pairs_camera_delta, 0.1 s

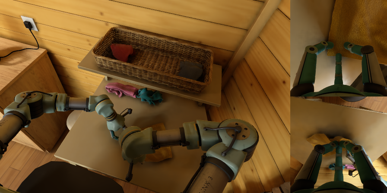R -45 253 721, -5 49 87, -77 -58 28, 1, tips 0 -9 148, 7 5 149, -6 4 149. L -107 207 912, 36 72 59, 82 6 -57, 31, tips 0 24 146, 21 -11 146, -20 -12 146. Base. Camera 874, 7 -61 -79

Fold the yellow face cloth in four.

R: position x=+0 y=+0 z=+0 grip=+20 thumb thumb_x=+0 thumb_y=+21 thumb_z=-12 index index_x=-25 index_y=-15 index_z=-19 middle middle_x=+24 middle_y=-15 middle_z=-19 | L: position x=+0 y=+3 z=+4 grip=+1 thumb thumb_x=+0 thumb_y=+0 thumb_z=+0 index index_x=+0 index_y=+0 index_z=+0 middle middle_x=+0 middle_y=+0 middle_z=+0 | base forward=+0 left=+0 turn_left=+0.0
